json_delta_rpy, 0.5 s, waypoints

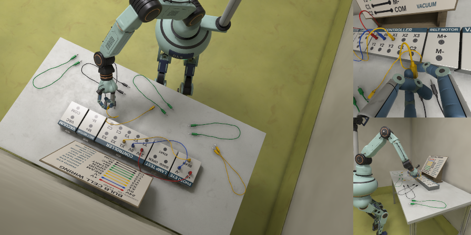R 462 -339 109, 71 15 -69, -41 -71 -57, 18, tips 0 28 101, 14 8 144, -1 -7 132. Base. Camera 938 -116 1531, -31 8 -95, -9 99 11

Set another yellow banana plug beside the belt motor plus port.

{"arm": {"position": {"x": 47.0, "y": 34.5, "z": 10.0}, "rotation": {"roll": 15.4, "pitch": -16.7, "yaw": -5.5}, "grip": 0.03, "thumb": {"thumb_x": 0.0, "thumb_y": -0.1, "thumb_z": -0.4}, "index": {"index_x": -5.9, "index_y": -4.3, "index_z": -3.4}, "middle": {"middle_x": 2.5, "middle_y": 2.9, "middle_z": 0.0}}, "base": {"forward": -0.1, "left": 0.2, "turn_left": 0.0}}
